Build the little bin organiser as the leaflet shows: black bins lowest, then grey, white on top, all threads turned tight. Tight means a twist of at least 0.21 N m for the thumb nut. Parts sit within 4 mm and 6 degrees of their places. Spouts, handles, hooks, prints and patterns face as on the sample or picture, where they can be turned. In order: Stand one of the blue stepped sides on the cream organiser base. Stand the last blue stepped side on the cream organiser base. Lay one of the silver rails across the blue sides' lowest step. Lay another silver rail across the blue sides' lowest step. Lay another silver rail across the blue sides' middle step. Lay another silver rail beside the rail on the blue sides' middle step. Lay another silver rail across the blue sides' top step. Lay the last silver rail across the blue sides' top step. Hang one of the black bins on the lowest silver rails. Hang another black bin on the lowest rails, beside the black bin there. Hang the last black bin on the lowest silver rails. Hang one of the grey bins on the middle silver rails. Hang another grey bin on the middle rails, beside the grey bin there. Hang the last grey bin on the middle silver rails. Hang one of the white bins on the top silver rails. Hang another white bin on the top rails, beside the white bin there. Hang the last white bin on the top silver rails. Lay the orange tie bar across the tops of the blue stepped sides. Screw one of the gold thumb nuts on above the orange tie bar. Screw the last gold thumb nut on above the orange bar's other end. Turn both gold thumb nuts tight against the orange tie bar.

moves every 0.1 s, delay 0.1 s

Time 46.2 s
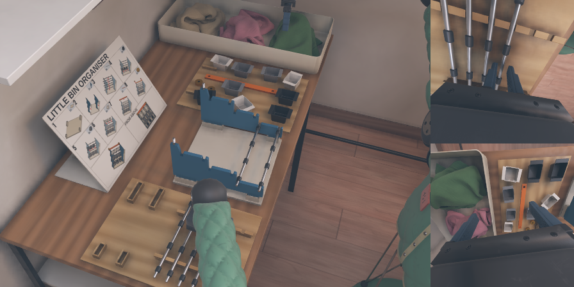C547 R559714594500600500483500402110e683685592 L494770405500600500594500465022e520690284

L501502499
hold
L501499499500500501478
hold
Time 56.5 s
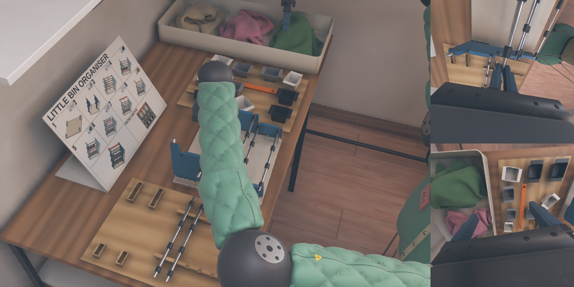C547 R559714594500600500483500402110e683685592 L499723462500600500595500468007e515662337

L514504550500499500500e499503556
L512516545501499500500e499508551
L511527539
L508535526501499501500
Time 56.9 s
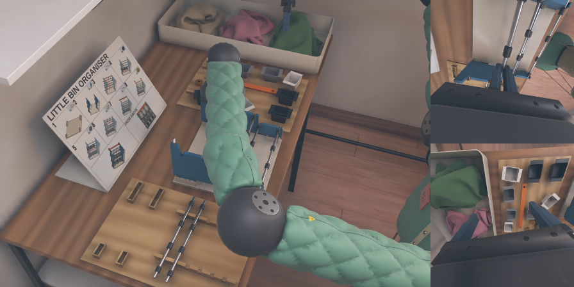C547 R559714594500600500483500402110e683685592 L504729482500600500595500469007e515664356

L505537515
L502530506
L502524501
L501517499
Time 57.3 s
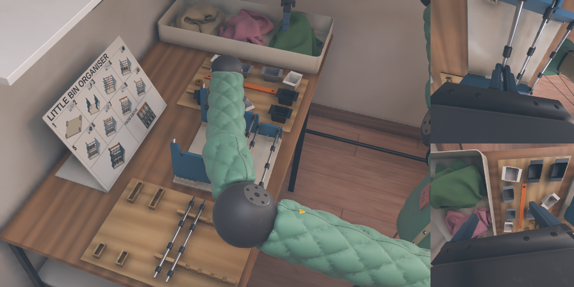C547 R559714594500600500483500402110e683685592 L505743487499600500595501469007e513670361

L501512499
L501506499
hold
hold
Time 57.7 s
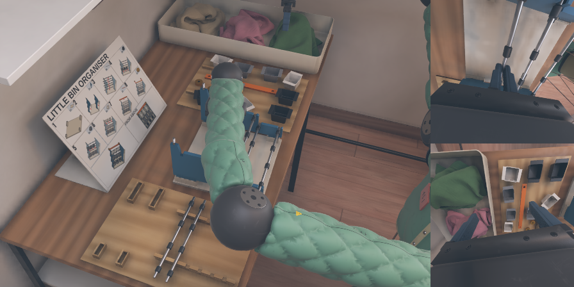C547 R559714594500600500483500402110e683685592 L505747487499600500595501469007e512672361

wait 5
L498505500
L496511500500500499500
L497513500
L499511499500500500515
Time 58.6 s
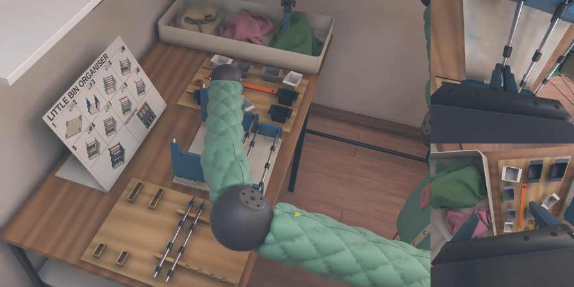C547 R559714594500600500483500402110e683685592 L504750487500600500595500469007e511675362

L501507499
hold
hold
hold
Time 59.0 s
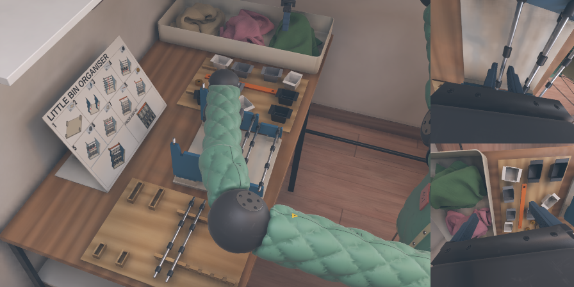C547 R559714594500600500483500402110e683685592 L504753487500600500595500469022e511676362

hold
L501488499
L500477497e503492504
L497465488e504486494
L493461476500501500500e503485483
